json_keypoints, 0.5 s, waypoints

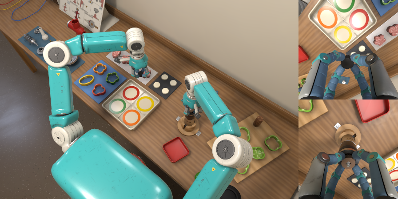R 473 -42 182, 0 1 -100, 0 100 1, 24, tips 0 -18 123, 20 0 123, 0 20 123, -20 0 123. L 453 231 250, 1 1 -100, -2 100 1, 20, tips 0 15 123, 17 0 123, 0 -18 123, -16 0 123. Base. Camera -12 -283 1166, 36 37 -86, 64 -77 -6
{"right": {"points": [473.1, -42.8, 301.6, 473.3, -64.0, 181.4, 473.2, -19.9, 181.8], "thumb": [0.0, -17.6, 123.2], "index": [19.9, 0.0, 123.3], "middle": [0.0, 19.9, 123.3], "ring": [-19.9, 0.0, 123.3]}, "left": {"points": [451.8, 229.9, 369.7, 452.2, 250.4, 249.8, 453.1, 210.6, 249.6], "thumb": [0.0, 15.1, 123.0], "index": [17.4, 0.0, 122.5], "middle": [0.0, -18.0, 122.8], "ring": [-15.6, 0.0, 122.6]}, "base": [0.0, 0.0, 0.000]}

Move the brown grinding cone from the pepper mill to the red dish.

{"right": {"points": [473.0, -41.7, 311.8, 472.9, -54.8, 191.8, 472.9, -28.4, 191.8], "thumb": [0.0, -8.3, 120.6], "index": [7.6, 0.0, 119.0], "middle": [0.0, 7.7, 119.1], "ring": [-8.4, 0.0, 119.0]}, "left": {"points": [451.8, 229.6, 370.3, 452.3, 242.6, 250.4, 452.9, 217.8, 250.3], "thumb": [0.0, 5.9, 117.9], "index": [3.4, -1.0, 115.5], "middle": [2.0, -2.1, 114.9], "ring": [-2.6, -1.0, 115.9]}, "base": [-0.1, 0.0, 0.000]}
